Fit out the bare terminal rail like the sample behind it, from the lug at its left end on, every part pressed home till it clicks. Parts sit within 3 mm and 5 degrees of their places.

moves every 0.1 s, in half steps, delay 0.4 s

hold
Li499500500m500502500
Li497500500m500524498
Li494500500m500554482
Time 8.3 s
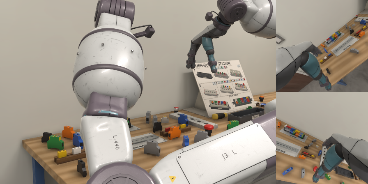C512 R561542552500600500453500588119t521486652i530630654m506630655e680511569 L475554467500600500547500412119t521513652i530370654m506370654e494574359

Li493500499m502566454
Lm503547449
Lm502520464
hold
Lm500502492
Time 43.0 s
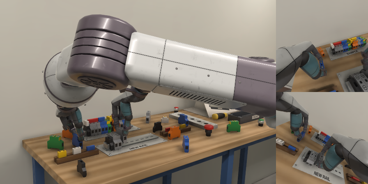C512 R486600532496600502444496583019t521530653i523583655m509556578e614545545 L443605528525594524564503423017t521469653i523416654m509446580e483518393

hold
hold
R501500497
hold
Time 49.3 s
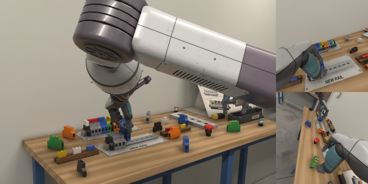C512 R608596583497600500401497487039t521517653i522598655m509554593e744551563 L486599533525594523562503422018t522469653i523416654m509444579e487506393

R502520499t500504500i501493500e502504499 L499538498
R498514501t500504500i501493500 L497552499
R495510503t500504500i500493500 L497552499t500485497i502513497
Rt500505500i501493500 Lt499487498i501509499m500500501
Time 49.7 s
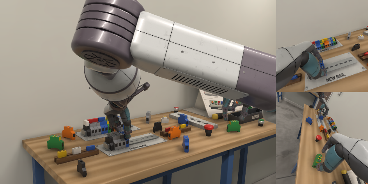C512 R608603582497600500401497488029t521522653i522590655m509554593e744553563 L486604533524594524562504422019t523470653i523417654m509444579e486508394

Rt500505500i500498500 L500534500t498492499i500504500m500500502
Rt500506499i501492498m500500499 L500516500t498493499i500502500m500501504
Rt501512497i502486496m500500496 L500502500i500503500m500501505
Rt501518496i503481494 L500492500
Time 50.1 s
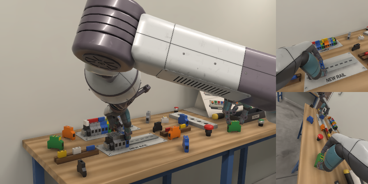C512 R608605582497600501401497488021t521527653i523583655m509554593e744553563 L486604533523594526562506422020t523471653i523417653m509444579e485509393

Rm500500496 L500490500t500493499i501505500m500500503
Rt502519496i503482495m500500496 Lt500492499i501506499m500500501
Rm500500496 Lt501491499i501508499
Rm500500496 Lt501490498i501509498m500500499
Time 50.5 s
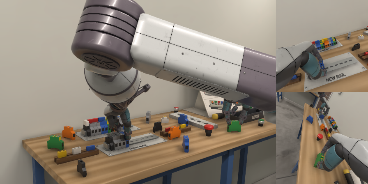C512 R608606582497600500401497488019t521527653i523580655m509554590e745553563 L486604533524594524562504422019t522470653i523416654m509445583e486508393

Lt501492499i501507499
Rm500500496 L500500500t500497499i500502499
L500504500t500501500i500499500m500500501
L500502500i500499500
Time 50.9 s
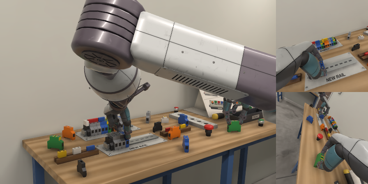C512 R607606582497600500401497488019t521528653i524580655m509554585e744553563 L486603533524594523562503422019t522470653i523416655m509445585e486507393

R500502500m500501498 L500496500t500501500i500499500
L500474500t500501500i500499500
L507452500498504501500t500503500i500497500
L542440498497514507500t500507500i499493500m500500502
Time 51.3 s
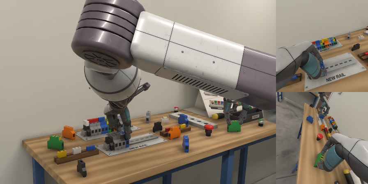C512 R608606582497600500401497488019t521528653i524580655m509554581e744553563 L486603533524594524562503422020t522471653i523415654m509445585e486507393

L581442495496524512500t500509500i499490500m500500505
L610466495494534519500t500510500i499490500m500500506
L626492494492540520500
L632506492492542520500m500500503
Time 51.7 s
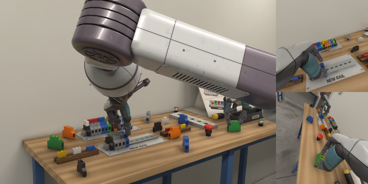C512 R607606582497600500401497488019t521528653i524580655m509555579e744553563 L487596533524594523561504420024t522473653i522412655m509445585e488503392

L634508491493544522500t500501500
L633508489494542519500i500499500
L627508491494540519500
L599506493493532515500
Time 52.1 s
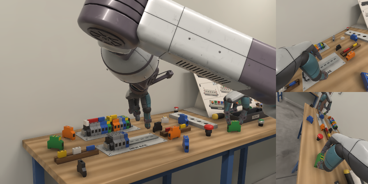C512 R608606582497600500401497488019t521528653i524580655m509555579e744553563 L511591531515598513538507408040t522483653i521401655m509446591e491495396

L567506495496522508500
L533502499499512503500
L511502498500504500500
hold
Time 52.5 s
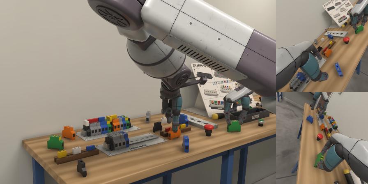C512 R608606582497600500401497488019t521528653i524580655m509555579e744553563 L538592528502600506507506400041t522484653i521401655m509446593e495486408

hold
hold
hold
L501514502t500496500i500504500
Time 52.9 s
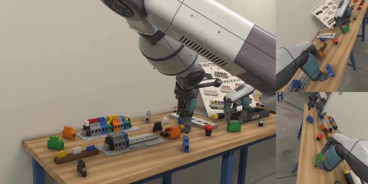C512 R607606582497600500401497488019t521528653i524580655m509555579e744553563 L544593528499600505500505400041t522484653i521400655m509446593e496484410

L504528502500498500500t500495500i500505500
L506538501t500495500i500505500
L506538501500498500500t500496500i501505500
L506536501t500496500i501505500
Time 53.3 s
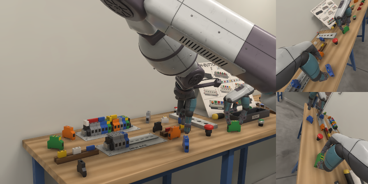C512 R608606582497600500401497488019t521528653i524580655m509555579e744553563 L544593528500600505500505400040t522483653i521401655m509446593e495485410

L504530499t500496500i501505500
L503520501t500496500i500505500
L500512500t500496500i500505500
L500506500t500496500i500504500
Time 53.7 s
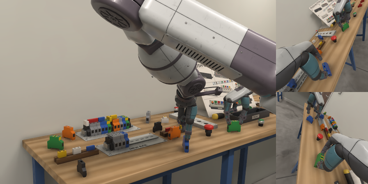C512 R608606582497600500401497488019t521528653i524580655m509555579e744553563 L546601528500600504501504400030t521478653i522408655m509446593e493491414

Lt500496500i501505500
Lt500495500i501505500
Lt500499500
Rt503519496m500501499 Lt500494499i500505499m500500499
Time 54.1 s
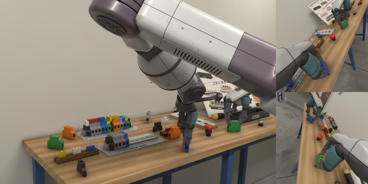C512 R608606582497600500401497488019t521528653i524580655m509555579e744553563 L546605528500600504502504400023t522473653i522414655m509446593e491494416

Lt501487497i501511497m500500496
L500496500t501481495i502516495
L500476500m500500496
L497452499t502482496i503518496m500500496
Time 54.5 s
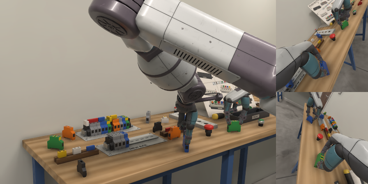C512 R608606582497600500401497488019t521528653i524580655m509555579e744553563 L546605528500600504501504400020t521471654i523416655m509446592e491494416

L479426505500492500500m500500496
L454416510498484501500m500500496
L418440515498472501500
L391474521500462500500m500500496
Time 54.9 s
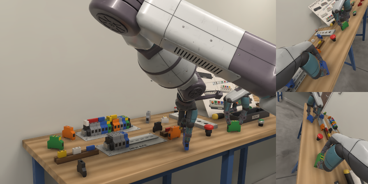C512 R607606582497600500401497488020t522528653i524580655m509556579e744553563 L546600528500600505501505400018t521469653i523417654m509445587e493490413

L376496524499458498500
L373502524500456500500m500500496
L375502522499456503500
L379504522499458503500m500499498
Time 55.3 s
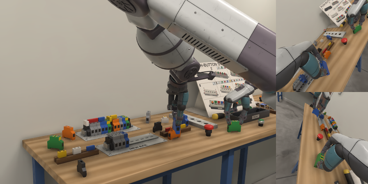C512 R608606582497600500401497488020t522528653i524580655m509556579e745553563 L530587531499600504521505402018t522470653i523417655m509445583e496483406

L394524519501464502500
L416548511501472502500
L446558503499484503500
L474552498499494503500
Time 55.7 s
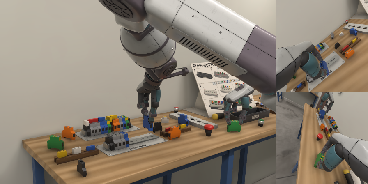C512 R608606582497600500401497488020t522528653i524580655m509556579e744553563 L503587536499600503550504413018t522469653i523417655m509445579e495485408

L492532498
hold
hold
hold
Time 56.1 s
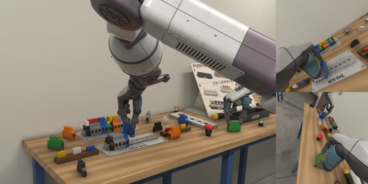C512 R607606582497600500401497488020t522528653i524580655m509556579e744553563 L490597537498600503561504421018t522469653i523417655m509444578e493490412

L498508497499498503500
L495518493498498504500
L495520493
L498520497
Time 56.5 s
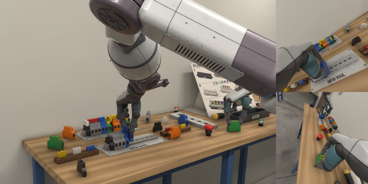C512 R607606582497600500401497488020t522528653i524580655m509556579e744553563 L490599537497600503561504421018t522470653i523417655m509444578e492491413

L500524500
L498528501
L500534500
L497544499
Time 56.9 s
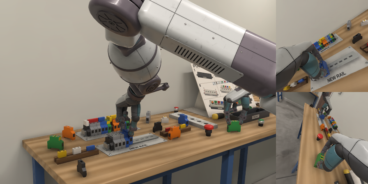C512 R607606582497600500401497488020t522528653i524580655m509556579e744553563 L489602536496600502562504421018t522470653i523417655m509444578e492492413

L496546498
L496544498
L496532498
L496516498
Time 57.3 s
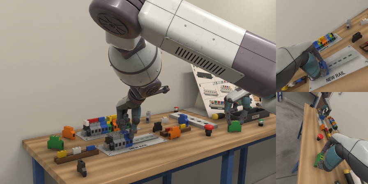C512 R608605582497600501401497488020t522528653i524580655m509556579e744553563 L490604536495600503562505422018t521470653i523417655m509444578e491494415

L496502498
L497492499e504490499
L498492501
L500494500
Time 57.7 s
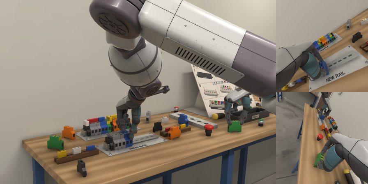C512 R608606582497600500401497488020t522528653i524580655m509556579e745554563 L490604536495600502562505422018t521470653i523417655m509444578e491493414

hold
hold
L500508500
L501516502t500482496i502517495
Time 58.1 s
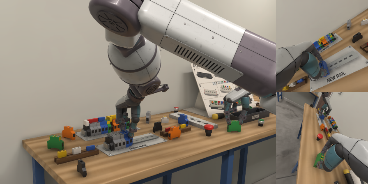C512 R608606582497600500401497488020t522528653i524580655m509556579e744553563 L489603536496600502562504421018t522470653i523417655m509444578e492492414

L500524500498498501500
L499534498
L499546498
L496554498
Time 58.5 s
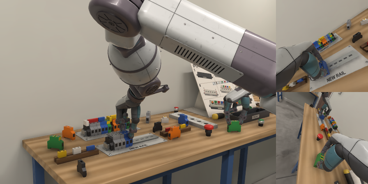C512 R608606582497600500401497488020t522528653i524580655m509556579e744553563 L490603536496600502562505421018t522470653i523417655m509444578e492493414

L496558498
L496558498499502498500
L496560498
hold
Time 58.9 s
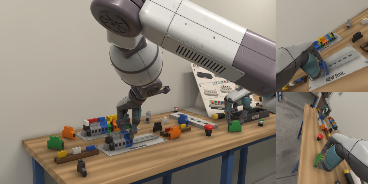C512 R608605581497600501401497488020t522528653i524580655m509556579e744553563 L490604536494600502563505422018t520469653i523416655m509444578e492493416

L493562497
L493560497t503485497i502516496
L496542498
L496522498t503489498i502512497m500500502
L496504498t502492499i501509498m500500503
L497492499
